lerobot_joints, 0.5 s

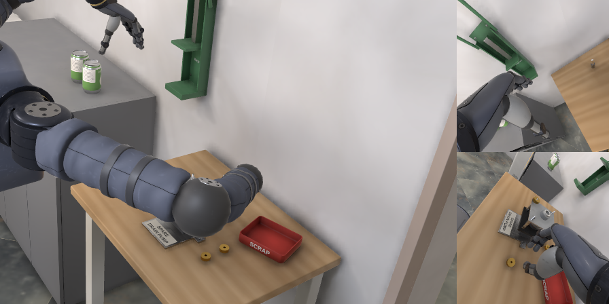R joints 88 71 -110 104 119 -42 -63, 461 -275 117, 3 3 -100, 26 97 3, 29, tips 15 25 124, 24 69 125, 6 69 125, -10 41 61, -22 40 55. L joints 101 51 -70 122 76 -98 67, 478 181 403, 0 0 -100, -100 0 0, 96, tips 15 12 123, 21 -106 124, 4 -106 125, -13 -107 122, -28 -104 102. Torso joints 787. Camera -302 -1082 958, 61 62 -50, 76 -64 12
{"right_j1.pos": 87.7, "right_j2.pos": 71.1, "right_j3.pos": -110.3, "right_j4.pos": 104.2, "right_j5.pos": 119.5, "right_j6.pos": -42.2, "right_j7.pos": -62.5, "right_grip.pos": 31, "right_thumb_x.pos": 14.7, "right_thumb_y.pos": 24.7, "right_thumb_z.pos": 124.0, "right_index_x.pos": 23.5, "right_index_y.pos": 68.9, "right_index_z.pos": 124.9, "right_middle_x.pos": 5.7, "right_middle_y.pos": 69.3, "right_middle_z.pos": 125.1, "right_ring_x.pos": -10.0, "right_ring_y.pos": 41.2, "right_ring_z.pos": 60.8, "right_little_x.pos": -21.9, "right_little_y.pos": 39.8, "right_little_z.pos": 54.9, "left_j1.pos": 100.7, "left_j2.pos": 51.4, "left_j3.pos": -69.6, "left_j4.pos": 122.1, "left_j5.pos": 76.0, "left_j6.pos": -97.9, "left_j7.pos": 66.8, "left_grip.pos": 100, "left_thumb_x.pos": 15.1, "left_thumb_y.pos": 12.0, "left_thumb_z.pos": 123.1, "left_index_x.pos": 21.1, "left_index_y.pos": -105.7, "left_index_z.pos": 124.2, "left_middle_x.pos": 4.0, "left_middle_y.pos": -106.2, "left_middle_z.pos": 125.3, "left_ring_x.pos": -12.5, "left_ring_y.pos": -106.9, "left_ring_z.pos": 121.5, "left_little_x.pos": -28.1, "left_little_y.pos": -104.4, "left_little_z.pos": 102.2, "t1.pos": 786.5}

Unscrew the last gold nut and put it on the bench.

{"right_j1.pos": 96.8, "right_j2.pos": 75.4, "right_j3.pos": -113.7, "right_j4.pos": 122.1, "right_j5.pos": 75.9, "right_j6.pos": -36.3, "right_j7.pos": 9.9, "right_grip.pos": 32, "right_thumb_x.pos": 14.7, "right_thumb_y.pos": 24.1, "right_thumb_z.pos": 124.0, "right_index_x.pos": 23.5, "right_index_y.pos": 68.9, "right_index_z.pos": 124.9, "right_middle_x.pos": 6.6, "right_middle_y.pos": 70.0, "right_middle_z.pos": 125.1, "right_ring_x.pos": -10.0, "right_ring_y.pos": 39.1, "right_ring_z.pos": 64.3, "right_little_x.pos": -21.2, "right_little_y.pos": 39.0, "right_little_z.pos": 59.4, "left_j1.pos": 100.7, "left_j2.pos": 51.4, "left_j3.pos": -69.6, "left_j4.pos": 122.0, "left_j5.pos": 75.9, "left_j6.pos": -97.9, "left_j7.pos": 66.8, "left_grip.pos": 100, "left_thumb_x.pos": 15.1, "left_thumb_y.pos": 12.0, "left_thumb_z.pos": 123.1, "left_index_x.pos": 21.1, "left_index_y.pos": -105.7, "left_index_z.pos": 124.2, "left_middle_x.pos": 4.0, "left_middle_y.pos": -106.2, "left_middle_z.pos": 125.3, "left_ring_x.pos": -12.5, "left_ring_y.pos": -106.9, "left_ring_z.pos": 121.5, "left_little_x.pos": -28.1, "left_little_y.pos": -104.4, "left_little_z.pos": 102.2, "t1.pos": 786.5}
